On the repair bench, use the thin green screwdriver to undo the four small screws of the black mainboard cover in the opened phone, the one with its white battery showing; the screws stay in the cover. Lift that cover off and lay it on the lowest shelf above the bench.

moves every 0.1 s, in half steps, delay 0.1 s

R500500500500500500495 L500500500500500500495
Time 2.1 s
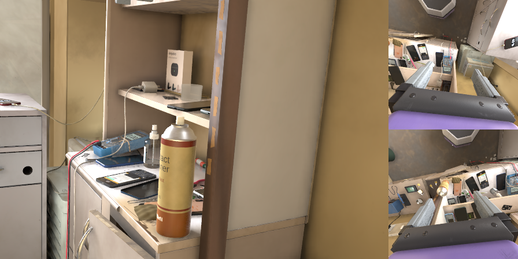C511 R474480446500600500450500587094e423444382 L408471550500600500450500587094e333448530

R491514513504516508500 L513512479492486494500
R478538531513538519496 L535532450477464485489
R465560550520560531500 L556550423465444476500
R459572562526572539495 L569562408456432472484e472520530
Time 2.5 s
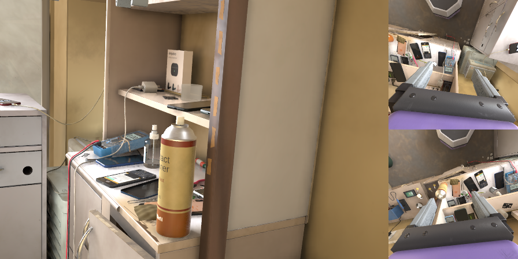C511 R472485449493600505464492593085e423445382 L411474544506599492439510579094e331449531

R460576568526578543500 L573566404452428470500
R462576572528580543495 L573568402450426471494
R466578576528580545500 L573570406452424472500
R470578578528580543496e519514479 L571572408452422472494
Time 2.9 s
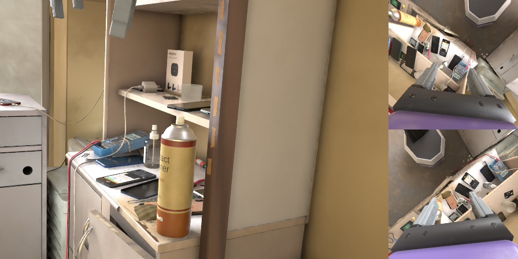C511 R466497460477594525508476597075e425446381 L423485530527593475418536544072e326452536

R476580579528580543500 L570574412454420472500
R480582579528582543495 L568576418456420472493
R484584581528582543500 L566578422458420472500e478490491
R488584581528582543495 L562582429462418470493e490470468
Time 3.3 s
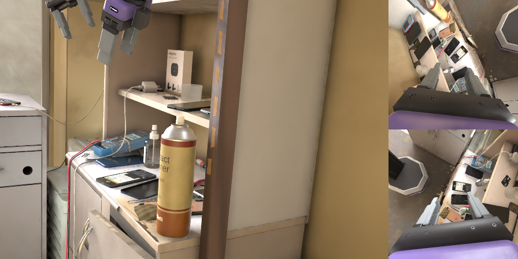C511 R462509473473583549553470579066e428448379 L434497517551581472415553498059e322452536

R494586582528582543500 L559584435466418466500
R498588584528582543496 L555586439470418464492
R502590584528582543500 L547586445472422457500
R506592584528582543495 L540586456474424453492e598406265
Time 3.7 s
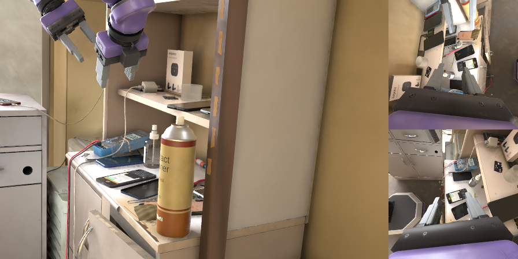C511 R461523486481569570587478545057e433452380 L443510507574566487436562455044e326441522

R510594584528582543500 L530582470475426445500e621444247
R514596583528582541500 L521578483477430439492e635490279
R514580567522566533500 L510570493478434433500e636528353
R510552542513544521500 L498562500476442427493e639554433
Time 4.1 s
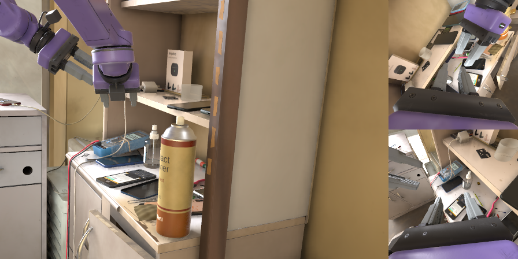C511 R462537499500555583600496503052e442464383 L448522501591541510477567429028e345435489

R505524520 L488552503474448425500e638572495
L478544501470456423500e637590525
L476534501473466437500e612584528
L480522501482478459500e573560518
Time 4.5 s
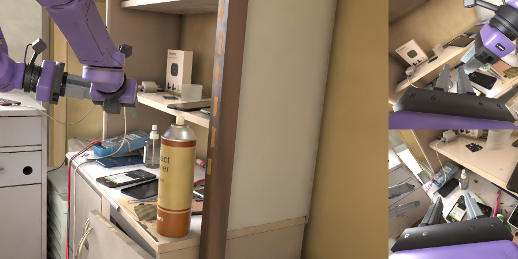C511 R463540501506553584600500493052e445469383 L446529501595508529520556420021e365446489

Le536532508
L494502498495496490500
L498500498
hold
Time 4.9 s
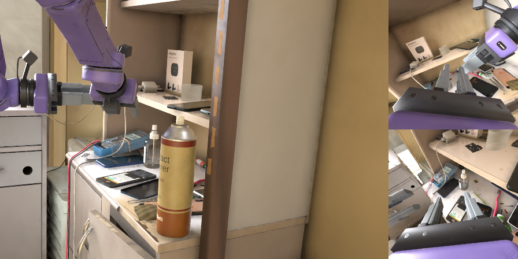C511 R463540501506553584600500493052e445469383 L445531501594500534529550419021e369450491

hold
hold
R500504500 L500504500
R500514500e502518498 L500514500e498514500
R500532500e500534498 L500532500e498532500
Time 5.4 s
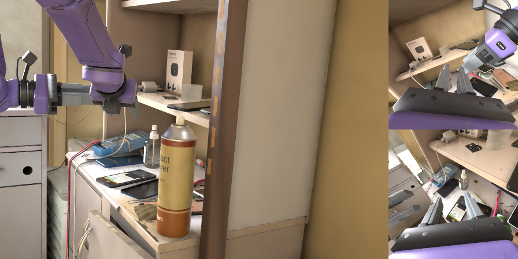C511 R463540501506553584600500493052e445470383 L445531501594500534529550418021e370451490

R500550500e502552498 L500550500e498550498
R500566500e504566500 L500564500e504562498
R500568500e504568500 L500568500e506566498
R500568500e504568500 L500568500e506566498
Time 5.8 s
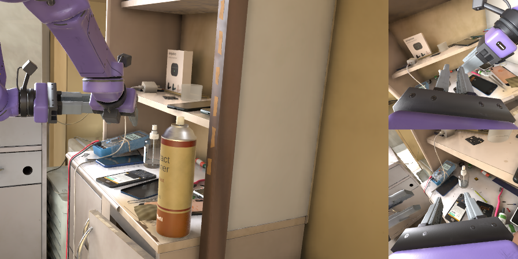C511 R463548501506553584600500493052e445479383 L445539501594500534529550418021e370460490

R500562500e502564500 L500562500e502562500
R500562500e502562500 L500562500e502562500
R500558500e500558500 L500558500e500558500
R500556500e500556500 L500558500e500558500
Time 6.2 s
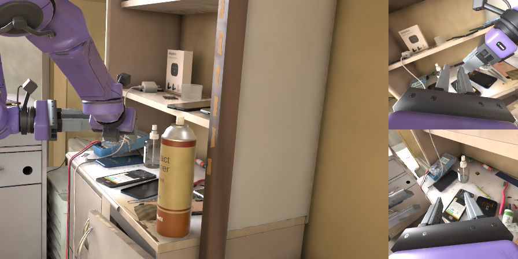C511 R463558501506553584600500493052e446488383 L445549501594500534529550418021e371469490

R500558500e500558500 L500558500e500558500
R500556500e500556500 L500556500e498556500
R500550500e496550500 L500548500e492550502
R500534500e494536500 L500534500e488538503
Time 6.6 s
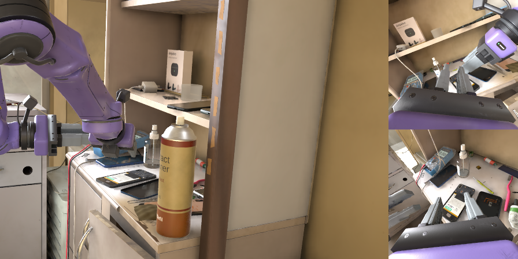C511 R463567501506553584600500493052e445497383 L445558501594500534529550418021e371478490

Re494520500 Le490522503
hold
hold
hold
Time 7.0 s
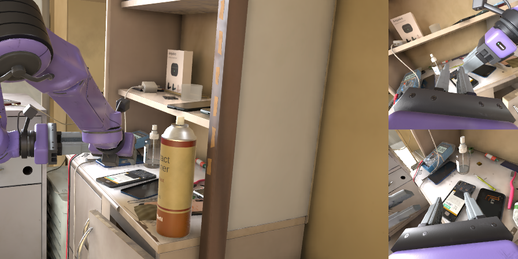C511 R463570501506553584600500493052e445499383 L445561501594500534529550418021e369481490

hold
R517514517504496500500
R536526532508492500500
R553538547512488499500
R559540553514486499500
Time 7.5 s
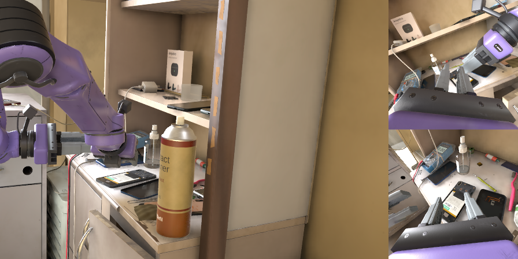C511 R466572504504551586600500496052e447506386 L445561501594500534529550418021e369481490

R559542553514484499500
R557538551514486499500
R542530536510490499500
hold
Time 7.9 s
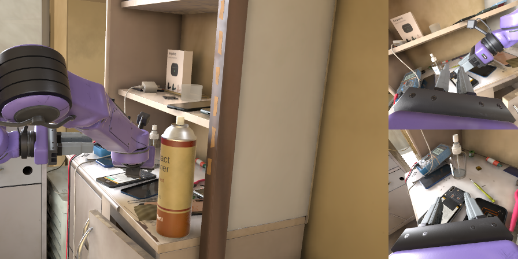C511 R475578512497545589600500504052e450519392 L445561501594500534529550418021e369481490

hold
hold
hold
hold
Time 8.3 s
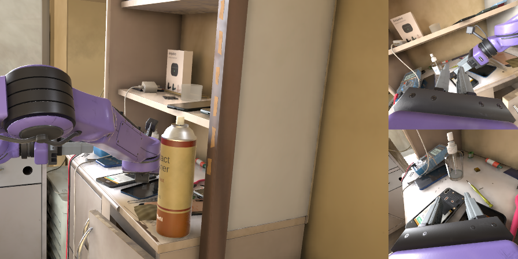C511 R477580514495544590600500505052e451521393 L445561501594500534529550418021e369481490

R535500514
R570500528
R598500541
R606502542
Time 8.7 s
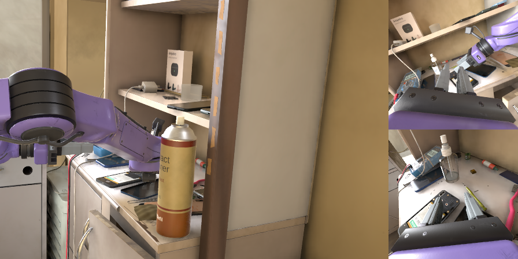C511 R484580517495544590600500506052e449524400 L445561501594500534529550418021e369481490

R590500535
R565502525498500500500
R537512514492500498500
R518520507486500499500
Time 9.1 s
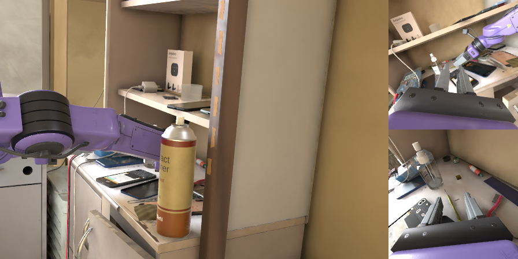C511 R496580522495545589600500506052e444534414 L445561501594500534529550418021e369481490

R506518504
R502512502492502498500
hold
hold
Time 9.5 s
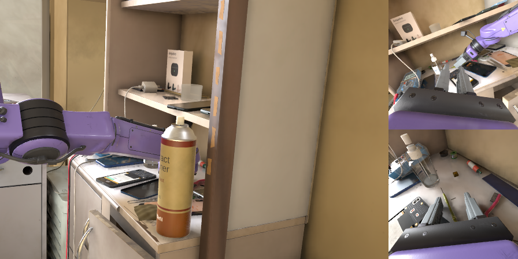C511 R497583522495550587600500506052e442537417 L445561501594500534529550418021e369481490

hold
hold
R500500500500500500497
hold
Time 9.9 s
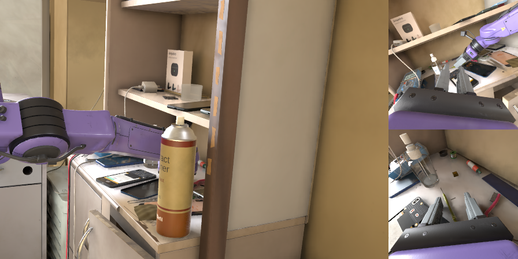C511 R497583522495550587600500505049e442536417 L445561501594500534529550418021e369481490

R500500500500500500497
hold
R500500500500500500497
hold
